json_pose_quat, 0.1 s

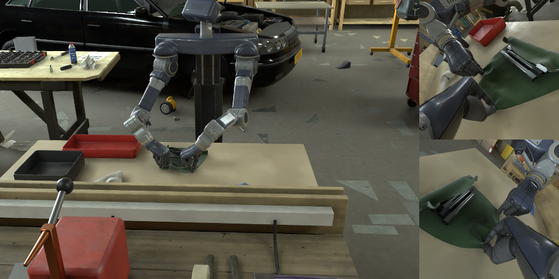R 530 -178 833, 0 -1 -100, 15 99 -1, 0, tips 16 41 122, 18 54 123, 7 44 66, -10 40 59, -21 40 54. L 553 -46 836, 1 0 -100, 15 99 0, 0, tips 14 -37 125, 17 -49 125, 6 -45 63, -10 -43 56, -22 -42 51. Base. Camera 2168 138 1744, -90 -5 -43, -5 100 -1
{"right": {"position": [0.530, -0.178, 0.833], "rotation": [0.000, 0.074, 0.997, -0.003], "gripper": 0.000, "thumb": [0.016, 0.041, 0.122], "index": [0.018, 0.054, 0.123], "middle": [0.007, 0.044, 0.066], "ring": [-0.010, 0.040, 0.059], "little": [-0.021, 0.040, 0.054]}, "left": {"position": [0.553, -0.046, 0.836], "rotation": [0.004, 0.075, 0.997, 0.000], "gripper": 0.000, "thumb": [0.014, -0.037, 0.125], "index": [0.017, -0.049, 0.125], "middle": [0.006, -0.045, 0.063], "ring": [-0.010, -0.043, 0.056], "little": [-0.022, -0.042, 0.051]}, "base": [0.000, 0.000, 0.000]}

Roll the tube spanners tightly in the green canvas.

{"right": {"position": [0.530, -0.175, 0.831], "rotation": [-0.001, 0.075, 0.997, -0.004], "thumb": [0.018, 0.061, 0.114], "index": [0.020, 0.037, 0.114], "middle": [0.007, 0.044, 0.063], "ring": [-0.010, 0.041, 0.058], "little": [-0.021, 0.041, 0.052]}, "left": {"position": [0.553, -0.046, 0.834], "rotation": [0.003, 0.075, 0.997, 0.000], "thumb": [0.019, -0.070, 0.110], "index": [0.023, -0.021, 0.109], "middle": [0.006, -0.045, 0.062]}}
